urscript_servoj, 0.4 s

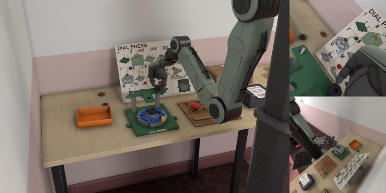R joints 4 7 117 7 -87 -9, 607 9 919, 0 0 -100, 99 13 0, 24, tips 19 26 148, 20 87 150, 8 52 85, -13 48 76. Torso joints 678. Base. Camera -532 768 1588, 76 -45 -47, -52 -85 -1
servoj([0.0680, 0.1187, 2.0500, 0.1194, -1.5192, -0.1637])
rq_move(202)
set_thumb([0.019, 0.026, 0.148])
set_index([0.020, 0.087, 0.150])
set_middle([0.008, 0.052, 0.085])
set_ring([-0.013, 0.048, 0.076])
set_torso([0.678])
set_base([0.000, 0.000, 0.0000])

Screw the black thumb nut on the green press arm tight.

servoj([0.0830, 0.0923, 2.0852, 0.1332, -1.5239, -0.1779])
rq_move(200)
set_middle([0.008, 0.052, 0.089])
set_ring([-0.013, 0.048, 0.080])
set_base([0.000, 0.000, 0.0003])
